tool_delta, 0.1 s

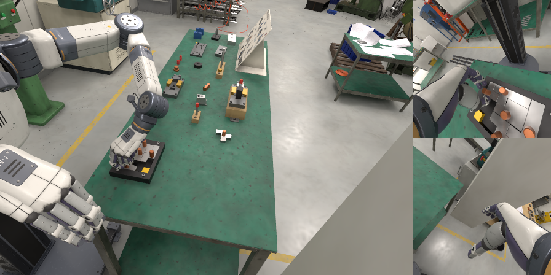R -196 362 198, 0 100 0, 99 0 -17, 96, tips 15 -12 123, 21 106 124, 4 106 125, -13 107 122, -28 104 102. L -214 624 536, -3 100 0, 73 2 68, 26, tips 15 -26 124, 24 -67 125, 6 -67 125, -10 -40 65, -21 -37 59. Camera 677, 6 68 73, 100 -9 0

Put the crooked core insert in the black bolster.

R500500500 L496521476500500488499t500499500i500500500m500500500r500500501l500499500
